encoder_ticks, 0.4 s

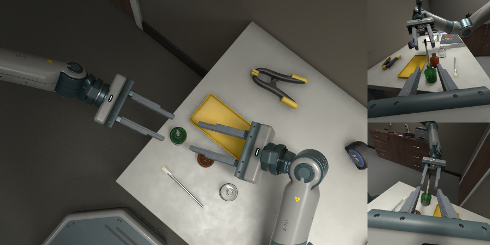R joints 50 15 -32 78 -79 92 -64, 619 24 124, -31 85 -42, 94 34 0, 50. L joints 85 55 -119 107 26 23 -137, 590 114 75, 25 -93 -25, -97 -26 0, 50. Torso joints 648. Camera 501 -19 1005, 14 11 -99, 64 -77 0
2621,2222,1681,2935,1149,3096,1320,50,3013,2674,691,3262,2339,2313,486,50,648

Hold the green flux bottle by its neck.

2621,2222,1681,2934,1149,3096,1321,50,2990,2638,724,3261,2351,2272,485,50,648
